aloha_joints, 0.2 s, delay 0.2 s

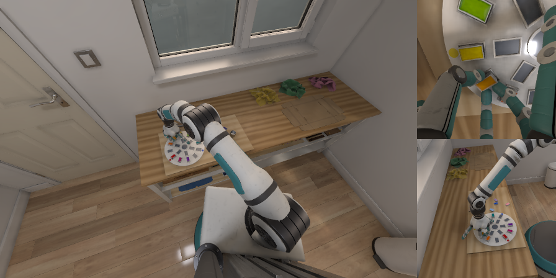R joints -45 67 63 0 50 -99, 541 478 37, 0 0 -100, -80 60 0, 19, tips 0 -18 147, 106 -34 135, 10 14 147, -10 14 146, -105 -35 136. Torso joints 693. Camera 12 196 886, 54 5 -84, 9 -100 0
[-0.780, 1.175, 1.095, 0.005, 0.867, -1.719, 0.12, 0.000, -0.018, 0.147, 0.106, -0.034, 0.135, 0.010, 0.014, 0.147, -0.010, 0.014, 0.146, -0.105, -0.035, 0.136, 0.693]

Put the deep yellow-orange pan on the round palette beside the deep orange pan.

[-0.780, 1.177, 1.093, 0.005, 0.869, -1.711, 0.12, 0.000, -0.019, 0.147, 0.106, -0.034, 0.136, 0.010, 0.015, 0.147, -0.010, 0.015, 0.146, -0.105, -0.035, 0.136, 0.693]
